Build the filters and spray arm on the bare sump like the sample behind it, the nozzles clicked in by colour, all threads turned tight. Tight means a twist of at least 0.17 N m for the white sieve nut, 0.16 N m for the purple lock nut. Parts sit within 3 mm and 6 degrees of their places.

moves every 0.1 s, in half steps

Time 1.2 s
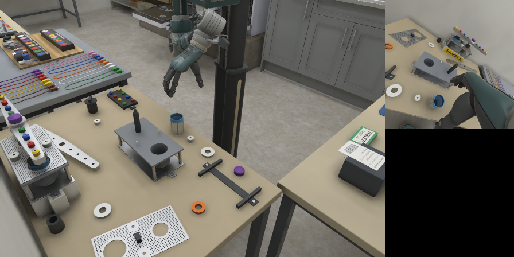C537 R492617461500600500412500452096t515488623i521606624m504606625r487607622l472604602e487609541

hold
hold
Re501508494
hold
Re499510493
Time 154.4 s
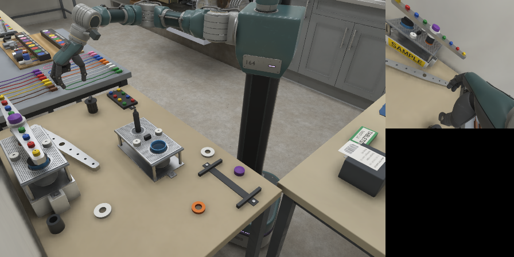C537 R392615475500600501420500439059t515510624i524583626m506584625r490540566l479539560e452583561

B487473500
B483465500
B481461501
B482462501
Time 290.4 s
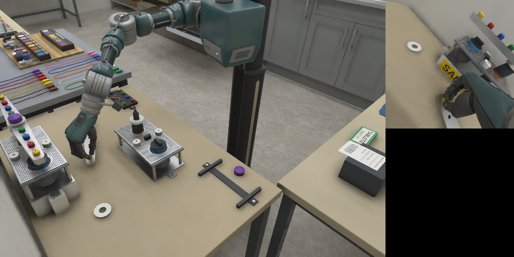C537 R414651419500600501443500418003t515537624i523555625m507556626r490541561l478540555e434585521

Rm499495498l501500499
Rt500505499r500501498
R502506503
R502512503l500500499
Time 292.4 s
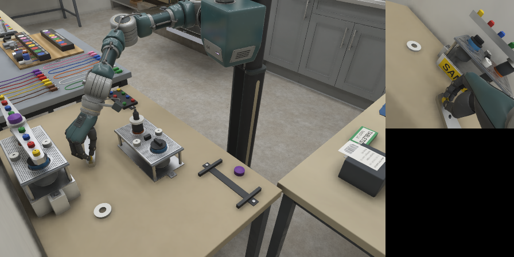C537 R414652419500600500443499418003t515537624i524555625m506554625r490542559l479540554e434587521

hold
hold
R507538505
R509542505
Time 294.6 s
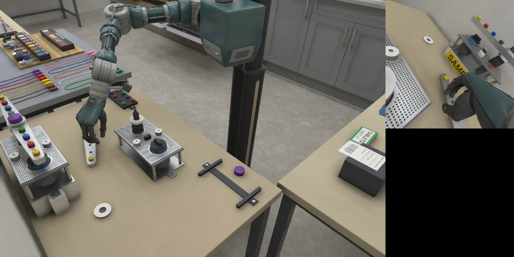C537 R419649440499600500458500409021t515529624i523565625m507565625r490540564l478540557e425581543

R527500604500474497500r500500502l500500502
R527500604502474499500
R524500604500474500500
R524500604502474499500l501499501
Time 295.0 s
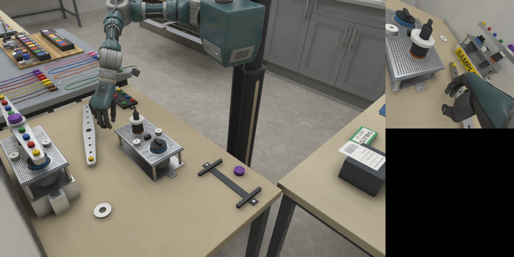C537 R423649462499600500476500403024t515527624i523566625m507566625r490540566l478540558e423580566

R524500604502474499500
R525500603502474499500
R525500603502474499500
R524500604502474499500
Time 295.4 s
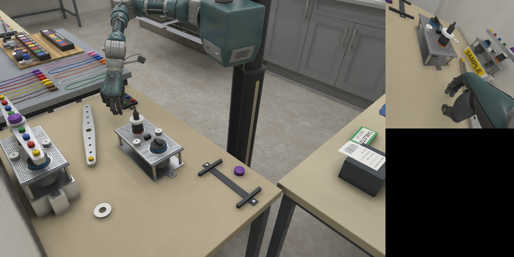C537 R428649484499600500494500400024t515527624i523566625m507566625r490540566l479539559e426580587

R524500604500474500500
R524500601500474500500
R522502592502476499500
R516506569502482499500
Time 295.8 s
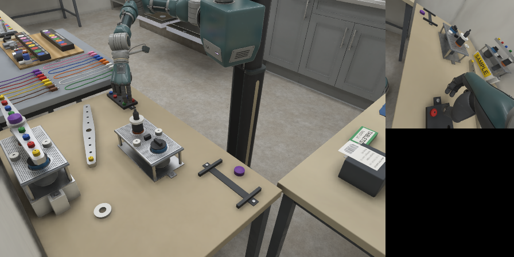C537 R432649505499600500512500401024t515527624i523566625m507566625r490540566l479539559e435581607

R512510544502488499500
R506508521502494499500
Re500488503
hold
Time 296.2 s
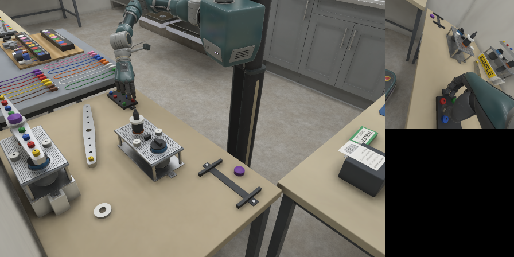C537 R433650511500600500518501402024t515527624i523566625m507566625r490540566l479539559e438581612

hold
hold
R503516500
R506530501
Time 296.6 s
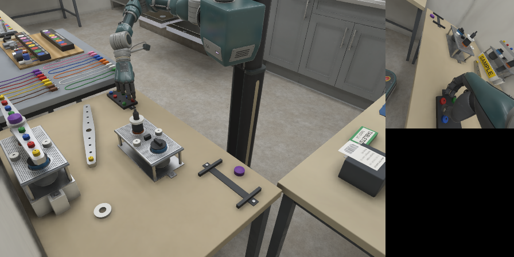C537 R433651511500600501518501402024t515527624i523566625m507566625r490540566l479539559e438581611

R506534501
R503524500
R502512499
R503512500
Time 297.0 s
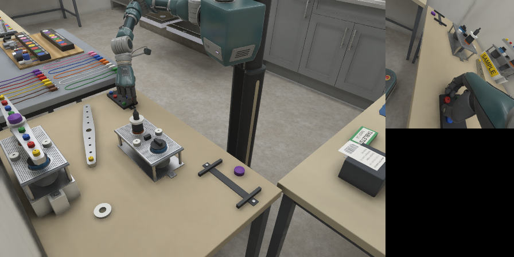C537 R433655511499600501518501402024t515527624i523566625m507566625r490540566l479539559e437582611

hold
Rt499500500m500501501
Rt499502500i500498500m500499501
Rt499507500i500493500m500496500
Rt499510500i500496500
R503512500t500505500i500496500m500496500
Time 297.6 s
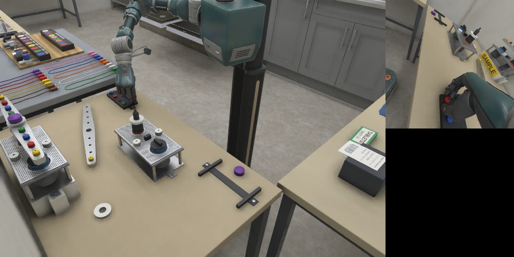C537 R433655511499600501517501402019t515529625i524562625m507563625r490540566l479539559e437582611

Rt499506499i501500500m500496500
Rt500507499m500496500
Rm500496500
Ri499500500
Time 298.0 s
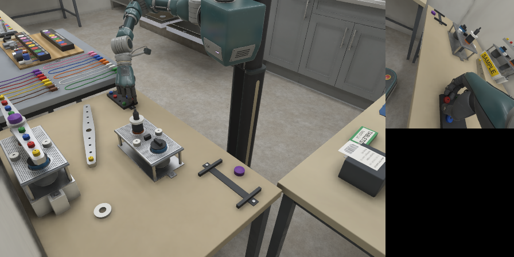C537 R433655511499600501517501402016t516529625i524562625m507558625r490540566l479539559e437582611

Rt500505499i499499500m499500500
Rt500509497i499497499m500499499r500500499l500500499
Rt500514496i499495498m500497498r500500497l500500497
Rt500511497i500497499m500498499
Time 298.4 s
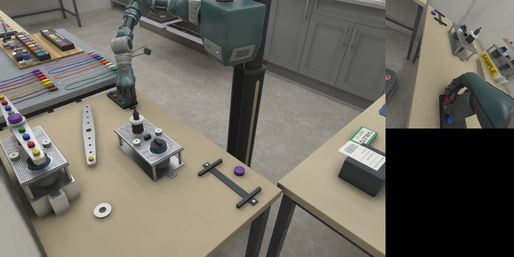C537 R433655511499600501518501402010t516533624i523560625m506558624r490540564l479539557e437582610

Rr500500497
Ri500497500r500500497l501501498
Rt500507498i499496499m500497499l501501498
Rr500500497l501501498
Rr500500497l500500498
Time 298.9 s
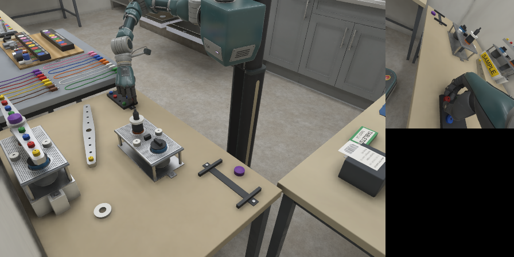C537 R433656511499600501518501402010t516534623i524560625m506558624r490540560l479540554e437582610

R503510500
R503508500r500501497l500500498
hold
R503506500
Rr499501499l500501499
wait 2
Rr500501499l500501499
R503504500
hold
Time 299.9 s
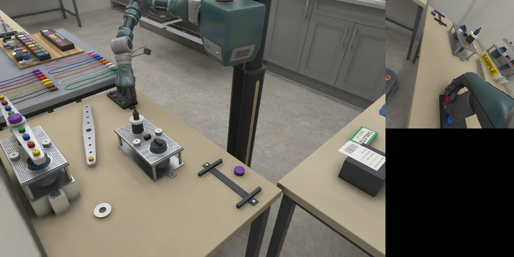C537 R433656511500600501518501402009t516534623i524560625m506558624r490542556l478542551e437582611

hold
hold
R503502500
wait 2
R503500500
hold
Rt500506499i499495498r500501500
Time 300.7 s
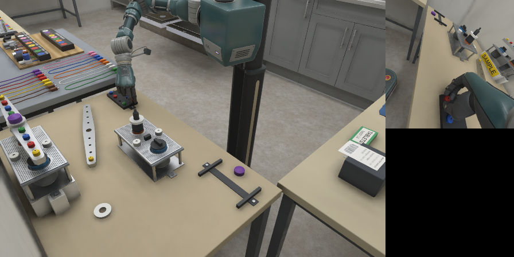C537 R433656511500600501518501402009t516535623i524561625m506558624r490542556l478542551e437582611

hold
hold
R503494500
R503486498
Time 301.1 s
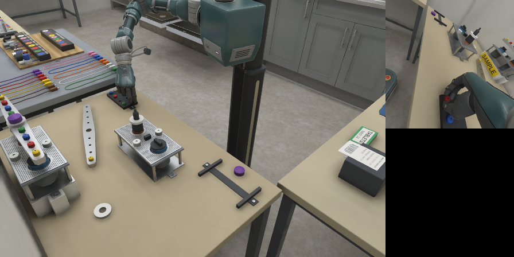C537 R433655511500600501518501402009t516535624i524560624m506558625r490543556l478542551e437582611

R501474489500504500500t500505499i499496499
R496468475500510500500t500504499i499497500l500500501
R488472446500520500500r500500501e476480460
R480480417500530500500m500498499
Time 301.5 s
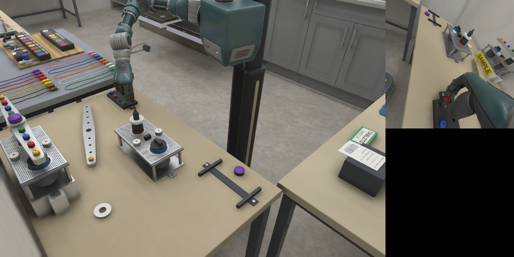C537 R432650506500600500510500401009t515534624i523559625m506558624r490543556l478542551e435580607

R475488397501536502500l501499501
R474492393500538503500
R476496393500538503500t501506498m500497499
R476498396500540500500t501508498i500496499l500500499
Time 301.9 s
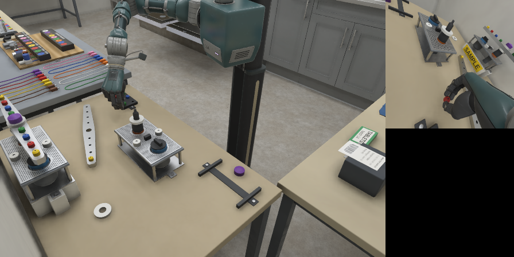C537 R426648484500600501484501401009t516534624i523559625m506558624r490543557l479541552e426578587

R475498395498540501500r499500499
R475500395498540501500
R475502395500538503500t500507498i499496498m500496498e490510388
R474502393501538502500e497508384
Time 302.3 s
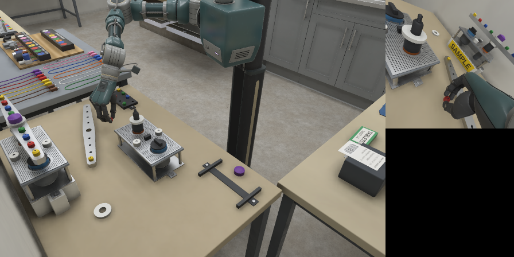C537 R421648462500600501458501409008t516535624i524559625m506558625r489543556l478541551e423580565

R474502393501538502500e506510383
R475504395498540501500
R475502397500538503500
R475506405500536503500
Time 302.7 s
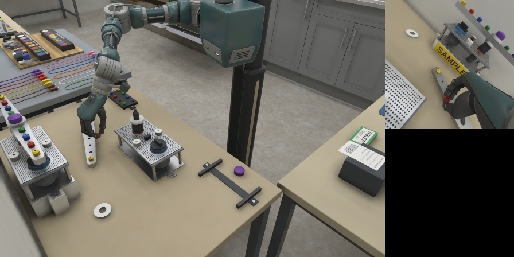C537 R415648440501600501435501424008t516535624i523559625m507558624r489543556l478541551e425583541

R481512425500528503500
R487516449498520501500e526514433
R494512477500512500500
hold
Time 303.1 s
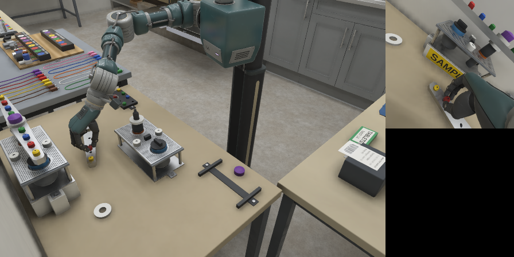C537 R412651428501600501424501435008t516535624i523559625m507558624r489543556l478541551e431585527

hold
R501500502
hold
R502502499497500502500t500506498i499497499m499497499
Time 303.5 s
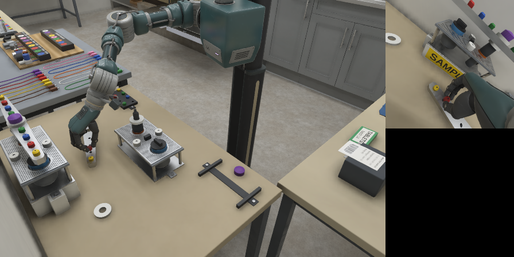C537 R412651429501600501423501436008t516535624i523559625m507558624r489543556l478541551e431585527

R501504502490500503500t500505498
R501506504487500503500i500498499m500498499
Rt500504499l501500501
R503502500r500500501
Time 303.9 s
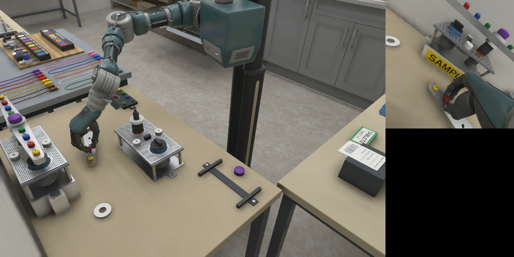C537 R412652429499600494423495436009t516534624i524559624m506558624r489543556l478541551e429587530

R503504498t499504499
Ri499498500m500499500r500499501
R503502500t499503499i499499500r500499501l500500501
Rt500502499r500499502l500499502
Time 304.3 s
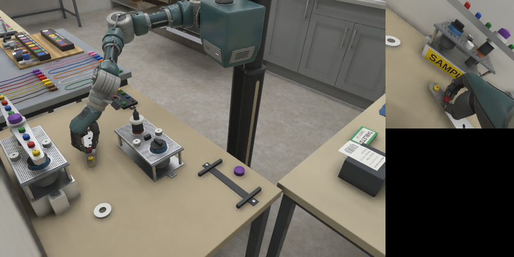C537 R412652429499600494423495436009t515534624i523559625m506558625r490542558l478541552e430587529

Rt500502500
Rr500500502l501499502
R504500499502500503500
R504500499505500506500
